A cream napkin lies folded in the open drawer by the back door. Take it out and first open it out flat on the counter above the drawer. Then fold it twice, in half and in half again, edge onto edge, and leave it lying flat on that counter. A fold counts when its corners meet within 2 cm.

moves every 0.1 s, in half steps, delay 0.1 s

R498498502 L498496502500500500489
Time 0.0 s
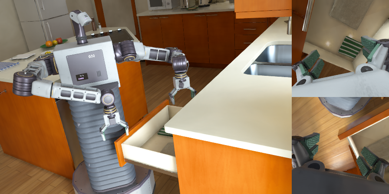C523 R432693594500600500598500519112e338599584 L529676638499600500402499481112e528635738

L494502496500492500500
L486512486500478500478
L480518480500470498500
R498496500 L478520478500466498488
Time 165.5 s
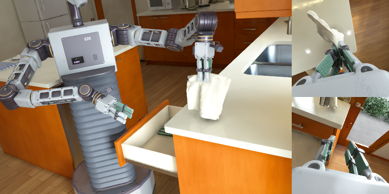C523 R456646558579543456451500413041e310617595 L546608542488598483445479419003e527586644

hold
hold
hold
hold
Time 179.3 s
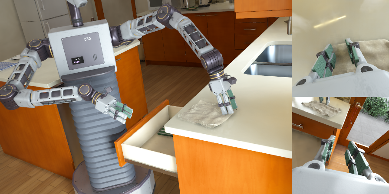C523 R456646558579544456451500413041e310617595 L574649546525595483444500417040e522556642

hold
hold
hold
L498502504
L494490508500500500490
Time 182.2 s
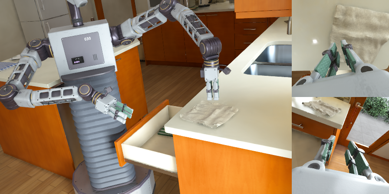C523 R456646558579544456451500413041e310617595 L558640564500600500475500403017e526546654

L460494493500464500500e492498488
L458494493500464500500e494502488
L460494493500464500500e494502488
L460494491500464500500e492502486
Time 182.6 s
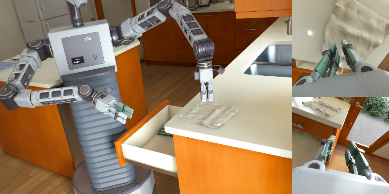C523 R456646558579544456452500413041e310617595 L550639562500600500502500400017e525544653

L458496491500464500503e492502486
L458496493500464500500e490500484
L460494493500464500500e492502486
L460494493500464500500e496508488
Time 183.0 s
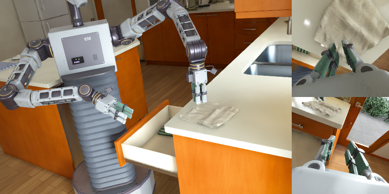C523 R456646558579544456451500413041e310617595 L541639559500600500529500404020e524543652

L460496493500466500500e498510488
L460496493500464500500e494506486
L460494491500464500503e490502484
L458496491500464500500e488502482
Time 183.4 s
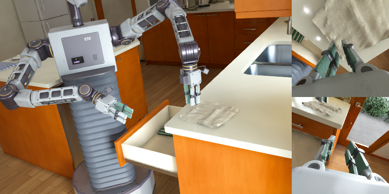C523 R456646558579544456451500413041e310617595 L533639557500600500554500416023e523543651

L458496491500464500500e490504484
L458496493500464500500
L460494493500464500500
L462494493498466500500e490502484
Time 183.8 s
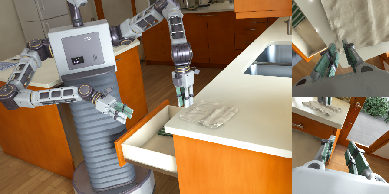C523 R456646558579544456451500413041e310617595 L525639555500600501575500433023e520542648

L468496494498472500503e498512488
L480496498500484500500e500512490
L492496500500494500500
hold
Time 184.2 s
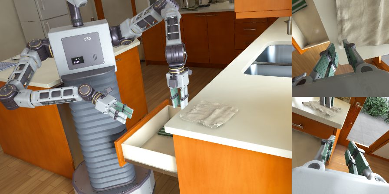C523 R456646558579544456451500413041e310617595 L520639554500600500583500444026e521543648

hold
hold
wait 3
L500496500
hold
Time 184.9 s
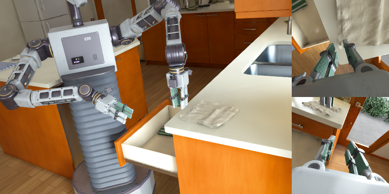C523 R456646558579544456451500413041e310617595 L521639553500600500583500444026e521543648

hold
hold
L502518504
L506538506
L506542506
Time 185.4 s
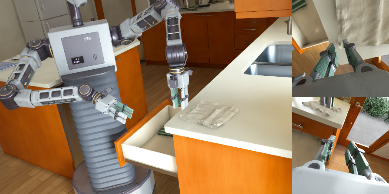C523 R456646558579544456451500413041e310617595 L521642554500600500583500444026e521545647

L504530504
L500524504
L498518502
L498510502
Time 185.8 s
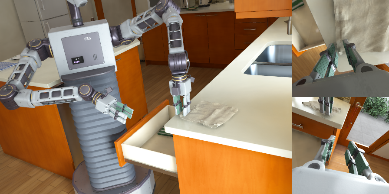C523 R456646558579544456451500413041e310617595 L522649554500600500583500444026e521547645

hold
hold
L498496502500500500474
hold
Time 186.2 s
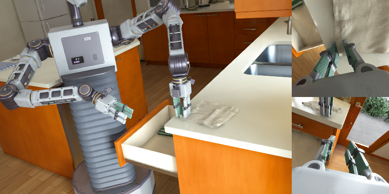C523 R456646558579544456451500413041e310617595 L522650554500600500583500444026e521548645

hold
L496496502
hold
hold
